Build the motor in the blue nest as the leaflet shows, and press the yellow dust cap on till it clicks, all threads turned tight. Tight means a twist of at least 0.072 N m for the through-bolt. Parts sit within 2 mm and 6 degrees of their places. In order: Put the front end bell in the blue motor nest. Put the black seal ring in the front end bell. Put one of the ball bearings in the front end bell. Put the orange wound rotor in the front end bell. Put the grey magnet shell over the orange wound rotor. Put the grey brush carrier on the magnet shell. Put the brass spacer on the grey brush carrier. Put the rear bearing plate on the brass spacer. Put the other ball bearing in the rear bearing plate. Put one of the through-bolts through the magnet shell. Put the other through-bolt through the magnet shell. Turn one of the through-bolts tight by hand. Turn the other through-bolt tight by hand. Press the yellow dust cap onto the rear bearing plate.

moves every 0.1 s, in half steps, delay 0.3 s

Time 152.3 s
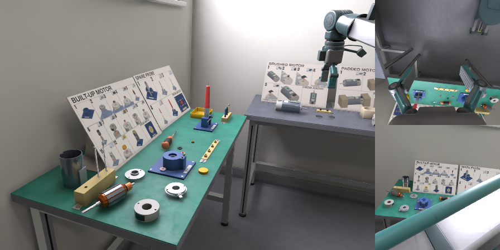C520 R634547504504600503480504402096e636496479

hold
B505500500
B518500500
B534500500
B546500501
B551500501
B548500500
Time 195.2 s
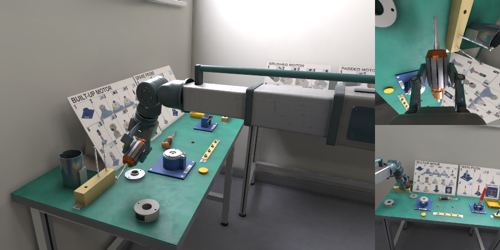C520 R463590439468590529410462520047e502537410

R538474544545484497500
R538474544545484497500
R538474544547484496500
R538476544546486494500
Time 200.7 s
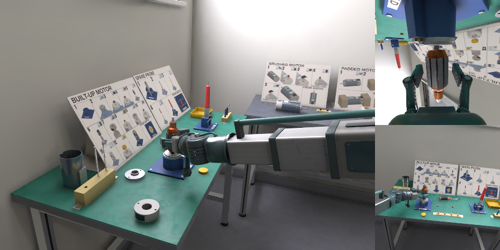C520 R489593472462526589408500460066e531571408

R522462451
R523444445
R511424454
R492414471498500501526
R473428484488502503500
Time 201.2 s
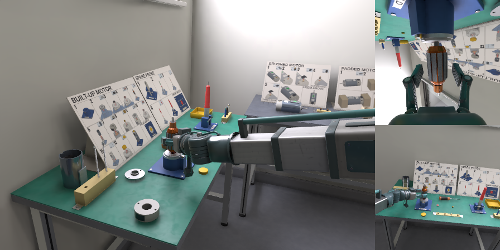C520 R492589466462526589408500461066e534566401

R456452489477506506500
R439474487465508509500
R430488485459510509500
R421496483457510509500
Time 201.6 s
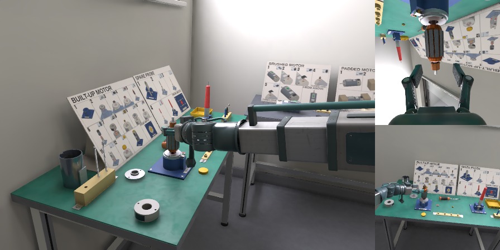C520 R492578461462528588408499461073e534557398

R417500482454512508500
R414502481454514508500
R415504483456516507500
R415504483456516507500
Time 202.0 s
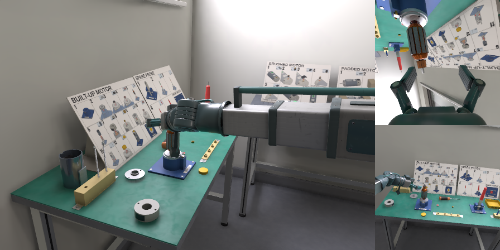C520 R479575459465546582406486468092e519544401

R415504483456518505500
R413502481455518503500
R414502481457520503500
R415502483457522503500
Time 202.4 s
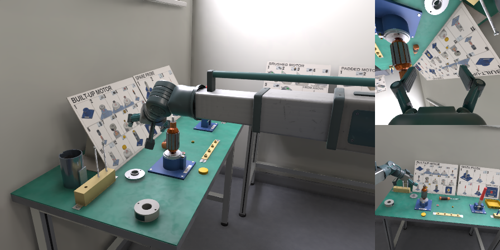C520 R465575456470564570405475482092e502537405

R415502483459522500500
R415502483459524500500
R414500481458524498500
R414500481460524498500
